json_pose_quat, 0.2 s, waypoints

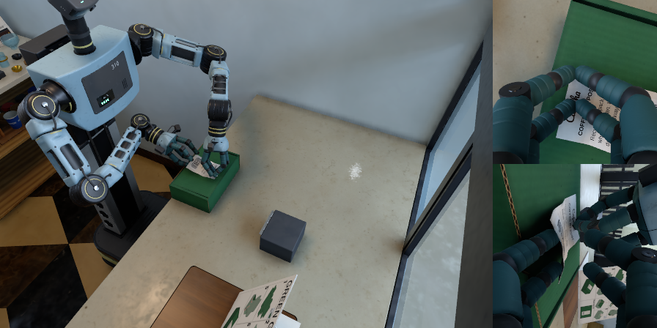R 413 6 113, 94 3 -33, 33 1 94, 21, tips 19 -21 131, 19 16 131, -19 16 130, -19 -21 132. L 512 -5 100, 13 -45 -88, -96 -28 0, 0, tips 19 7 130, 19 -6 130, -19 -6 129, -19 7 129. Base. Camera 985 -688 1024, -31 61 -73, 89 46 0
{"right": {"position": [0.413, 0.006, 0.113], "rotation": [0.402, 0.570, 0.585, 0.414], "gripper": 0.021, "thumb": [0.019, -0.021, 0.131], "index": [0.019, 0.016, 0.131], "middle": [-0.019, 0.016, 0.130], "ring": [-0.019, -0.021, 0.132]}, "left": {"position": [0.512, -0.005, 0.100], "rotation": [0.146, 0.778, -0.580, 0.191], "gripper": 0.000, "thumb": [0.019, 0.007, 0.130], "index": [0.019, -0.006, 0.130], "middle": [-0.019, -0.006, 0.129], "ring": [-0.019, 0.007, 0.129]}, "base": [0.000, 0.000, 0.000]}

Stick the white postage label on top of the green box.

{"right": {"position": [0.414, 0.006, 0.114], "rotation": [0.401, 0.571, 0.585, 0.414], "gripper": 0.019, "thumb": [0.019, -0.020, 0.131], "ring": [-0.019, -0.019, 0.131]}, "left": {"rotation": [0.146, 0.778, -0.580, 0.192], "thumb": [0.019, 0.006, 0.129], "index": [0.019, -0.002, 0.128], "middle": [-0.019, -0.004, 0.129], "ring": [-0.019, 0.005, 0.129]}}
